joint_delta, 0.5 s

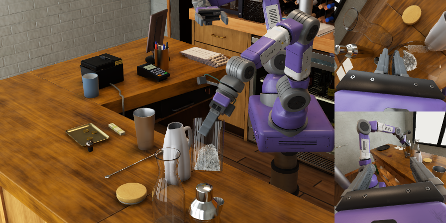R joints -7 1 -14 107 61 100 68, 319 -82 408, -20 98 -7, 98 20 2, 94. L joints 5 -1 -39 98 -13 28 126, 386 585 244, 52 39 -76, -8 -86 -50, 14. Torso joints 366. Camera 448 2031 983, 3 -91 -42, -100 -2 -2

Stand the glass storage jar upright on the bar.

R500500500500500501500500 L547466425526674589442486
